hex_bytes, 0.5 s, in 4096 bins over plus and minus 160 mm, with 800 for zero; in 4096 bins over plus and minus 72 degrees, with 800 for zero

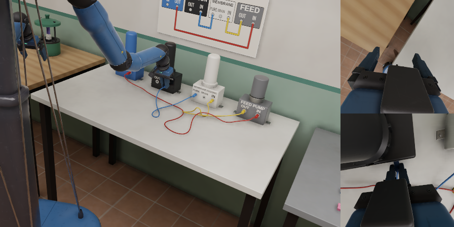R 51 739 1688, 18 94 30, 86 0 -51, 14. L -623 623 1624, 8 90 42, 99 -3 -13, 94. Base. Camera 1593, 5 48 88, 99 -10 0

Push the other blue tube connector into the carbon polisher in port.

868803818800800800FFF8008008008008008000007FB8037FF
